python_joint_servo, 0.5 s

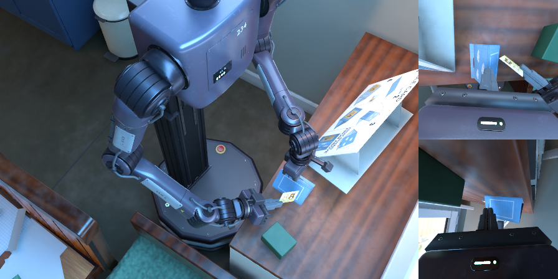R joints -16 17 -15 81 -41 4 -27, 376 -44 55, 46 77 -44, -89 39 -25, 0. L joints -11 4 -28 100 4 -83 27, 370 55 88, 9 -7 -99, 3 -100 7, 0. Torso joints 881. Base. Camera 567 -520 1425, -33 33 -88, 75 66 -4
right.servo_j([-0.279, 0.298, -0.259, 1.412, -0.708, 0.063, -0.466])
right.gripper.move(0.000)
left.servo_j([-0.186, 0.072, -0.492, 1.748, 0.061, -1.442, 0.463])
left.gripper.move(0.000)
torso.move(0.881)
base.move(0.000, 0.000, 0.000)

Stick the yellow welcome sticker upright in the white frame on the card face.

right.servo_j([-0.283, 0.246, -0.311, 1.358, -0.652, 0.070, -0.525])
left.servo_j([-0.186, 0.068, -0.488, 1.715, 0.060, -1.410, 0.460])
